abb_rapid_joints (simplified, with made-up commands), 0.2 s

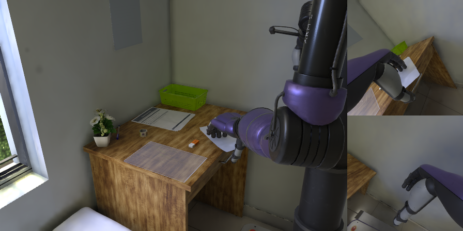R joints -39 1 -30 141 -57 -112 96, 205 -329 1017, 0 0 -100, 3 -100 0, 118, tips 16 -21 214, 37 123 219, 7 123 219, -22 124 213, -48 128 191. L joints 0 15 -62 85 -46 -21 61, 430 -106 749, 28 -26 -92, -69 61 -38, 121, tips 21 -3 217, 37 -150 219, 7 -151 219, -22 -151 213, -48 -155 191. Torso joints 806. Camera -25 1036 1445, 50 -76 -41, -84 -54 -2
T_ROB_R: MoveAbsJ [-38.9,0.7,-29.8,140.6,-56.7,-111.8,95.8], v10, fine, tool0;
T_ROB_R: g_MoveTo 118.2;
T_ROB_R: Set_thumb [15.8,-21.3,214.1];
T_ROB_R: Set_index [36.6,122.9,219.2];
T_ROB_R: Set_middle [7.2,123.3,219.5];
T_ROB_R: Set_ring [-21.7,124.2,212.8];
T_ROB_R: Set_little [-48.2,128.1,191.3];
T_ROB_L: MoveAbsJ [-0.2,15.1,-62.2,84.7,-46.3,-20.6,61.3], v10, fine, tool0;
T_ROB_L: g_MoveTo 120.8;
T_ROB_L: Set_thumb [20.9,-3.4,217.4];
T_ROB_L: Set_index [36.5,-150.1,219.2];
T_ROB_L: Set_middle [7.1,-150.5,219.1];
T_ROB_L: Set_ring [-21.6,-151.2,213.0];
T_ROB_L: Set_little [-47.7,-154.6,191.3];
Set_torso [805.7];

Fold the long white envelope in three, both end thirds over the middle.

T_ROB_R: MoveAbsJ [-38.8,0.7,-29.7,140.5,-56.7,-111.9,95.6], v10, fine, tool0;
T_ROB_R: Set_thumb [15.7,-21.5,214.6];
T_ROB_R: Set_index [36.5,123.6,219.7];
T_ROB_R: Set_middle [7.2,123.5,219.5];
T_ROB_R: Set_little [-48.2,128.0,191.3];
T_ROB_L: MoveAbsJ [8.0,17.5,-71.2,87.5,-28.4,-29.1,54.0], v200, fine, tool0;
T_ROB_L: g_MoveTo 120.7;
T_ROB_L: Set_thumb [20.9,-2.7,217.4];
T_ROB_L: Set_index [36.5,-150.2,219.2];
T_ROB_L: Set_middle [6.9,-149.8,219.6];
T_ROB_L: Set_ring [-21.6,-151.3,213.0];
T_ROB_L: Set_little [-48.0,-154.2,191.4];
